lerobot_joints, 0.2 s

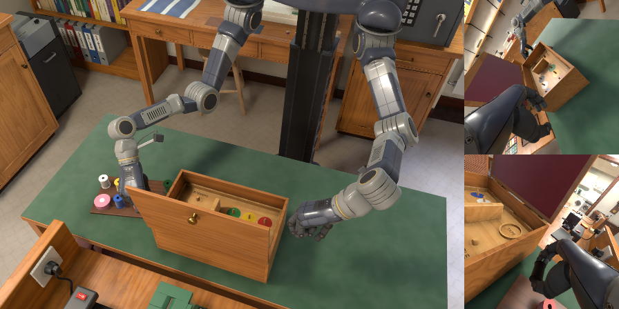R joints 15 54 12 43 31 -76 -48, 679 -269 82, 2 25 -97, 89 43 13, 34, tips 15 21 124, 23 70 126, 6 70 125, -10 43 56, -22 42 51. L joints 24 74 -41 41 76 -90 -85, 656 204 187, 20 1 -98, -5 100 0, 30, tips 15 -24 124, 24 -70 126, 6 -69 125, -10 -40 66, -22 -39 60. Torso joints 582. Base. Camera 1179 239 1040, -61 -28 -75, -40 92 -2
{"right_j1.pos": 14.6, "right_j2.pos": 54.2, "right_j3.pos": 11.9, "right_j4.pos": 43.4, "right_j5.pos": 31.4, "right_j6.pos": -75.6, "right_j7.pos": -48.1, "right_grip.pos": 36, "right_thumb_x.pos": 14.8, "right_thumb_y.pos": 20.9, "right_thumb_z.pos": 124.1, "right_index_x.pos": 23.4, "right_index_y.pos": 70.1, "right_index_z.pos": 125.7, "right_middle_x.pos": 6.0, "right_middle_y.pos": 70.1, "right_middle_z.pos": 125.2, "right_ring_x.pos": -10.1, "right_ring_y.pos": 42.7, "right_ring_z.pos": 56.0, "right_little_x.pos": -21.9, "right_little_y.pos": 42.1, "right_little_z.pos": 50.7, "left_j1.pos": 24.1, "left_j2.pos": 73.6, "left_j3.pos": -40.6, "left_j4.pos": 40.5, "left_j5.pos": 76.1, "left_j6.pos": -89.8, "left_j7.pos": -84.6, "left_grip.pos": 31, "left_thumb_x.pos": 15.3, "left_thumb_y.pos": -24.3, "left_thumb_z.pos": 124.0, "left_index_x.pos": 24.0, "left_index_y.pos": -69.6, "left_index_z.pos": 125.8, "left_middle_x.pos": 6.0, "left_middle_y.pos": -69.4, "left_middle_z.pos": 125.4, "left_ring_x.pos": -9.7, "left_ring_y.pos": -40.1, "left_ring_z.pos": 65.9, "left_little_x.pos": -21.5, "left_little_y.pos": -39.3, "left_little_z.pos": 59.6, "t1.pos": 582.0, "forward.pos": 0.0, "left.pos": 0.0, "turn_left.pos": 0.0}

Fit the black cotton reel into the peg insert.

{"right_j1.pos": 16.5, "right_j2.pos": 51.9, "right_j3.pos": 10.6, "right_j4.pos": 50.3, "right_j5.pos": 32.6, "right_j6.pos": -83.0, "right_j7.pos": -54.1, "right_grip.pos": 21, "right_thumb_x.pos": 15.4, "right_thumb_y.pos": 35.8, "right_thumb_z.pos": 121.1, "right_index_x.pos": 22.6, "right_index_y.pos": 62.0, "right_index_z.pos": 124.1, "right_middle_x.pos": 6.5, "right_middle_y.pos": 62.7, "right_middle_z.pos": 123.0, "right_ring_x.pos": -10.6, "right_ring_y.pos": 42.2, "right_ring_z.pos": 56.6, "right_little_x.pos": -21.2, "right_little_y.pos": 41.2, "right_little_z.pos": 51.4, "left_j1.pos": 24.2, "left_j2.pos": 73.6, "left_j3.pos": -40.7, "left_j4.pos": 40.6, "left_j5.pos": 76.0, "left_j6.pos": -89.8, "left_j7.pos": -84.6, "left_grip.pos": 31, "left_thumb_x.pos": 15.3, "left_thumb_y.pos": -24.4, "left_thumb_z.pos": 124.0, "left_index_x.pos": 24.0, "left_index_y.pos": -69.6, "left_index_z.pos": 125.8, "left_middle_x.pos": 5.8, "left_middle_y.pos": -68.8, "left_middle_z.pos": 125.1, "left_ring_x.pos": -9.8, "left_ring_y.pos": -40.1, "left_ring_z.pos": 66.0, "left_little_x.pos": -21.3, "left_little_y.pos": -39.3, "left_little_z.pos": 59.6, "t1.pos": 582.0, "forward.pos": 0.0, "left.pos": 0.0, "turn_left.pos": 0.0}
